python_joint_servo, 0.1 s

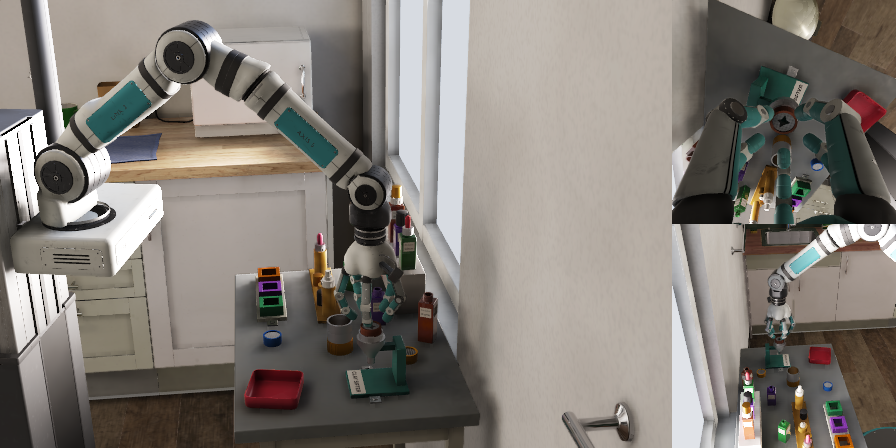R joints 7 42 89 1 49 -166, 654 -69 165, 0 1 -100, -93 37 0, 51, tips 0 -33 147, 32 -11 146, 20 27 147, -20 27 146, -32 -11 146. Torso joints 801. Camera 789 -1593 968, -12 92 -38, 99 12 -2
arm.servo_j([0.119, 0.734, 1.553, 0.009, 0.852, -2.893])
arm.gripper.move(0.051)
arm.move_thumb(0.000, -0.033, 0.147)
arm.move_index(0.032, -0.011, 0.146)
arm.move_middle(0.020, 0.027, 0.147)
arm.move_ring(-0.020, 0.027, 0.146)
arm.move_little(-0.032, -0.011, 0.146)
torso.move(0.801)

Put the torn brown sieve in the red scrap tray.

arm.servo_j([0.117, 0.754, 1.557, 0.009, 0.830, -2.891])
arm.gripper.move(0.044)
arm.move_thumb(0.000, -0.031, 0.146)
arm.move_index(0.029, -0.010, 0.146)
arm.move_middle(0.018, 0.024, 0.146)
arm.move_ring(-0.018, 0.026, 0.146)
arm.move_little(-0.029, -0.009, 0.146)
